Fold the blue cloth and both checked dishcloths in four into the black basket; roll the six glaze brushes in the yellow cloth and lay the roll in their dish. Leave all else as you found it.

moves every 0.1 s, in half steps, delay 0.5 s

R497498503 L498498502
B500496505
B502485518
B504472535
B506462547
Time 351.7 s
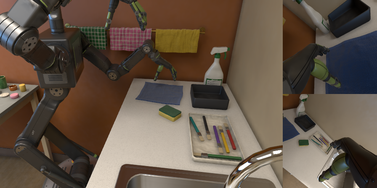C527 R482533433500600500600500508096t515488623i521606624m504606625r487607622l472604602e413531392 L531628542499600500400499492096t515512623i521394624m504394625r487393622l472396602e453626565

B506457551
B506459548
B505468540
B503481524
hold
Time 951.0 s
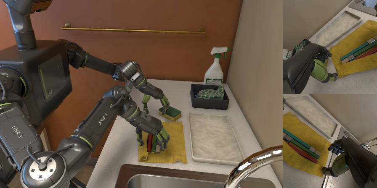C527 R506627399507600499599493492057t515511624i521583625m504583625r487584622l472586609e444597333 L512629450507600499401507512057t515490624i521418626m504417626r487417622l472414610e468611523

R480498518504494490500l500501500 L478498490494508490500
R482498516504494488500 L478500488494508492500
R484500514506494488500 L480502490492510492500
R484500514506494490500 L482502490492510490500
R486500516506494490500 L484500490492510490500
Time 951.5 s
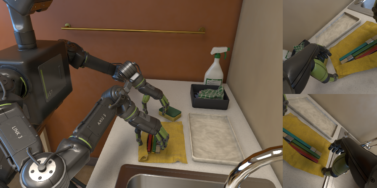C527 R506627400510600500599490493062t515508624i521586625m504586625r487587622l473588609e444597333 L511629449509600497401509514063t514492624i521414626m504414626r487413622l472412610e467611524

R488502514504494490500 L484500490492508492500
R488502512504494488500 L486500492494508492500
R488502510506494488500 L488502492494508490500
R490502510504494490500 L488504492492508490500
R490506512504494490500 L488508492494506490500
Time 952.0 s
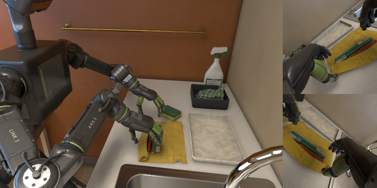C527 R502628404520598506598480498063t515508624i521586625m504586625r487587622l473589609e441600331 L506629446517598489404519522063t514492624i521414626m504414626r487413622l473412610e463614527

R492512512504496490500 L490512494494504490500
R492516508502496490500e488510496 L490516494494504492500
R494518508502496490500 L492518494494504492500
R494522508502496490500 L492522494494504490500
R494526508502496490500 L494524494496504490500
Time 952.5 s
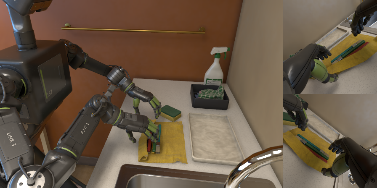C527 R499629407529595512596471503063t515508624i521586625m504586625r487587622l473589609e437604329 L503630443525595481408529528063t514492624i521414626m504414626r487413622l473412610e459617531

R494524506502496490500 L494524494496504490500
R496514504502496492500 L496514498
hold
hold
L498498500
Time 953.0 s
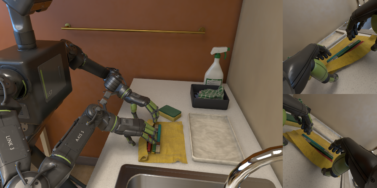C527 R498634410537592515592461506063t515508624i521586625m504586625r487587622l473589609e433608328 L502636441532591475413538529063t514492624i521414626m504414626r487413622l473412610e454621533

hold
L502498498
L506500494498502500500
L508500494
L510498496e508494498
L510498496t501501500e510494496
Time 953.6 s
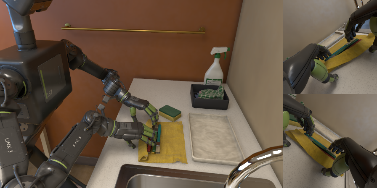C527 R498637411541590517590457507063t515508624i521586625m504586625r487587622l473589609e430610328 L501638440535590474414542530063t514492624i521414626m504414626r487413622l473412610e450623534

L508498494e508496494
L508498494
R498498500 L510498496
L510498496
L510498496
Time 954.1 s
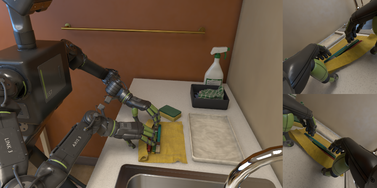C527 R498637411541590517590457507063t515508624i521586625m504586625r487587622l473589609e430610328 L504639439534590473414542530064t515492624i521414626m504414626r487413622l473412610e451623534

L510498496
L508498496t499500500
L506498494
L504496494
L504492494
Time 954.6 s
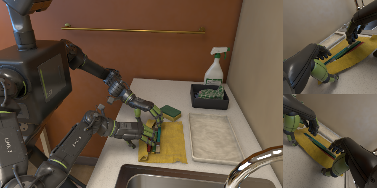C527 R498637411541590517590457507063t515508624i521586625m504586625r487587622l473589609e430610328 L507639438534590472414542530064t515493624i521414626m504414626r487413622l473412610e453622532

L502488494
L500486496
L498486496
L496488496
L496488496
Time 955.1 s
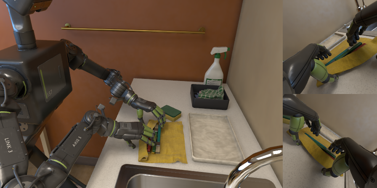C527 R498637411541590517590457507063t515508624i521586625m504586625r487587622l473589609e430610328 L509638436534590473414542530064t515493624i521414626m504414626r487413622l473412610e455622530

hold
L498496500
hold
hold
L502496500t500499500i500501500r500501500l499498499
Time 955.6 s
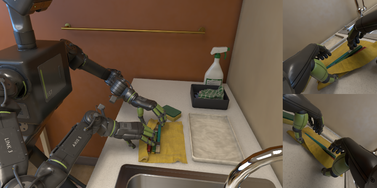C527 R498637411541590517590457507063t515508624i521586625m504586625r487587622l473589609e430610328 L509635435534590473414542530064t515493624i521414626m504414626r487413622l473412610e456622529

L504494498t500496500i500503500m500503500r500504500l500502500
L504492496t501493500m500502500r500506500l500505499
L504492496500500498500t500497500m500502500r500502500l499500499
L504492496t501492500i500504500m500503500r500505500l499503499
L504492496t500501500i500500499m500501500r500503500l499501499
L504492498t500494500i500503500m500502500r500505500l500504500
L504492498t500501500i500501500m500502500r500499500l500499500
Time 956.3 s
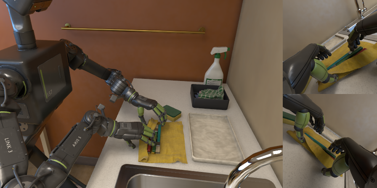C527 R498637411541590517590457507063t515508624i521586625m504586625r487587622l473589609e430610328 L510635434534590472414542530062t515492624i521415626m504415626r487414622l473414610e457621528

L504492498t500501500
L504492498
L502494498
hold
hold
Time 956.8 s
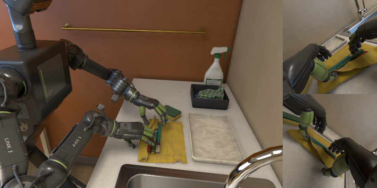C527 R498637411541590517590457507063t515508624i521586625m504586625r487587622l473589609e430610328 L512633433535590472415543530053t515486624i521418625m504418626r487421622l472419609e459621526

hold
R502498504 L498498504
R508498506 L500500506
R510500506500502502500 L500500508
R510500506 L498498508
R510498504 L498498506502500500500
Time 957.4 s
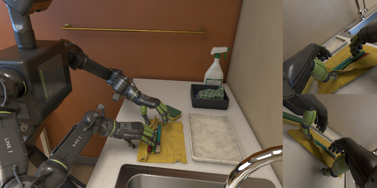C527 R498637411541590517590457507063t515508624i521586625m504586625r487587622l473589609e430610328 L513632432535590473415543530052t515487624i521419625m504419626r487419622l472417609e459620526

R508498504 L498498506
R508498502 L498498506
R510498502 L500498506
R510496502 L500498506
R510496502 L500498506
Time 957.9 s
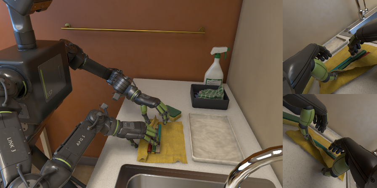C527 R501637412540590517591458507063t515508624i521586625m504586625r487587622l473589609e432611330 L513632434535590473415543530052t515487624i521419625m504419626r487419622l472417609e459620527

R512498500 L498498506
R512498500 L498498506
R508498500 L498498504
R506496500 L498498504
R506492498 L498498504
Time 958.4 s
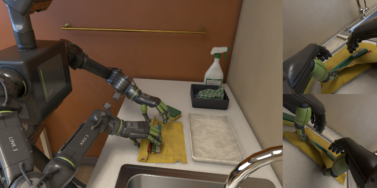C527 R504637412540590517591458507063t515508624i521586625m504586625r487587622l473589609e433611331 L513632435535590473415542531052t515487624i521419625m504419626r487419622l472417609e459620528

R506490498 L498498504
R502488496 L498498504
R500486496
R498486496e504488494 L498498502
R498488496i500499500m500499500r500499500e502488494 L498498502
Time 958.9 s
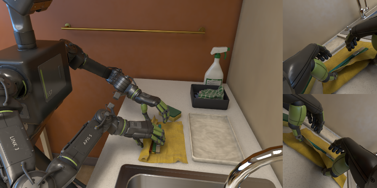C527 R507637412540590517591458507064t515508624i521586625m504586625r487587622l473589609e434610331 L513632437535590473415542531052t515487624i521419625m504419626r487419622l472417609e458619529

R500490496e500492494
R504490494t500501500m501500500r500495500l500497500
R504490494t501508500i500496500m500499500r500494500l500494500
R506490494t500505500i500495500m500495500r500496500l500498500
R506492496t500504500r500498500l500498499
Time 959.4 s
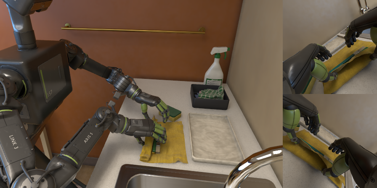C527 R508634411540590517591458507064t515508624i521586625m504586625r487587622l473589609e435608331 L513632437535590473415542531052t515487624i521419625m504419626r487419622l472417609e458619530

R506492496t500502500m500499500r500496500l500496500
R506490496t501511499i500495500m500499500l500495500
R506492496t500503500i500498500m500499500r500495500l500496500
Rt500497500i500501500r500502500l500503500
R500496498i500502500m500499500
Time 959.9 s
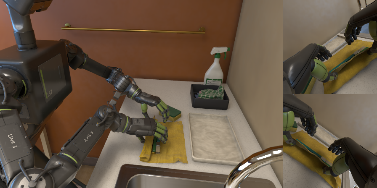C527 R509632410540590517591458507054t515513624i521582625m504583625r487582622l473584610e435606330 L513632437535590473415542531052t515487624i521419625m504419626r487419622l472417609e458619530

hold
hold
R498498502
hold
hold
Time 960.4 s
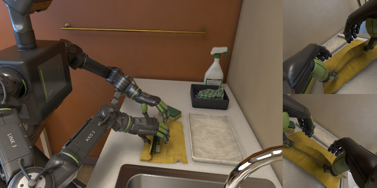C527 R511631409540590517591458507048t515517624i521579625m504581625r487577622l473580609e436605329 L513632437535590473415542531052t515487624i521419625m504419626r487419622l472417609e458619530

hold
hold
R494498500t500501500r500497500l500496500 L498498504500500502500r500504500l500504500
R492500500500498500500t500506500i500498500m500499500r500495500l500494500 L496498506t500495500i500503500m500502500r500506500l500506500
R492500500t500505500i500495500m500495500l500497500 L496498504500498502500i500505500m500505500r500504500l500503500
